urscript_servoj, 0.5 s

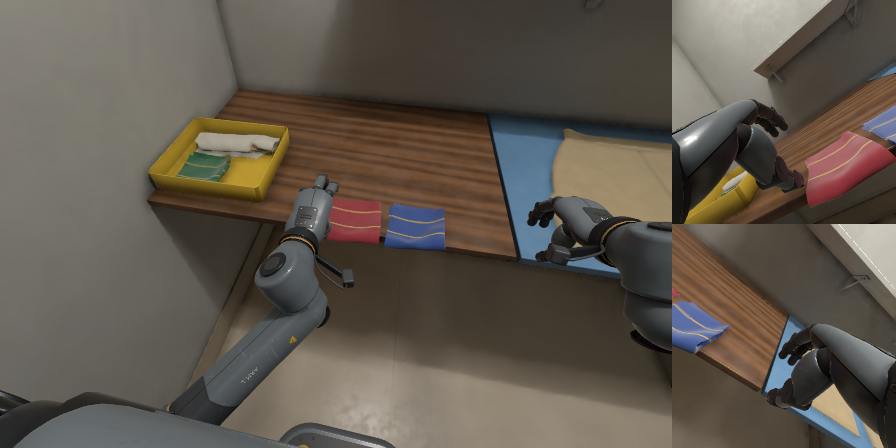R joints 93 106 -125 138 7 -39 100, 514 -279 118, 25 0 -97, 97 0 25, 50, tips 17 13 124, 27 80 125, 6 80 125, -13 40 67. L joints -11 17 -34 120 -52 -42 61, 535 116 86, 69 0 -73, -73 -3 -69, 70, tips 17 -3 123, 27 -90 125, 6 -90 124, -13 -40 66. Torso joints 598. Base. Head 11 50. Camera 125 15 547, 62 13 -77, 20 -98 0
servoj([1.6242, 1.8429, -2.1903, 2.4144, 0.1293, -0.6802, 1.7396]) # right
rq_move(121) # right
set_thumb([0.017, 0.013, 0.124]) # right
set_index([0.027, 0.080, 0.125]) # right
set_middle([0.006, 0.080, 0.125]) # right
set_ring([-0.013, 0.040, 0.067]) # right
servoj([-0.1857, 0.2945, -0.5879, 2.1007, -0.9076, -0.7305, 1.0641]) # left
rq_move(70) # left
set_thumb([0.017, -0.003, 0.123]) # left
set_index([0.027, -0.090, 0.125]) # left
set_middle([0.006, -0.090, 0.124]) # left
set_ring([-0.013, -0.040, 0.066]) # left
set_torso([0.598])
set_base([0.000, 0.000, 0.0000])
set_head([0.1994, 0.8805])

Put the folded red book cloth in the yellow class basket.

set_index([0.026, 0.079, 0.124]) # right
servoj([-0.2460, 0.2661, -0.6062, 1.8812, -1.5315, -0.5905, 1.6512]) # left
set_thumb([0.017, -0.004, 0.123]) # left
set_base([0.000, 0.000, 0.0001])
